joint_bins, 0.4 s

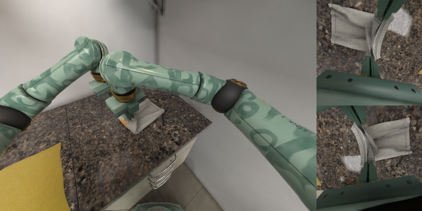R joints 93 -4 -76 90 118 -124 89, 432 111 529, 12 9 -99, 71 -71 2, 3. L joints 82 37 -57 99 133 -140 -26, 518 188 527, 2 -7 -100, -69 72 -7, 2. Torso joints 276. Base. Head 0 46. Camera 172 0 855, 70 0 -72, 0 -100 0

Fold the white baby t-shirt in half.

118 151 139 127 123 131 99 3 134 93 124 86 110 126 119 6 128 128 128 128 128 128
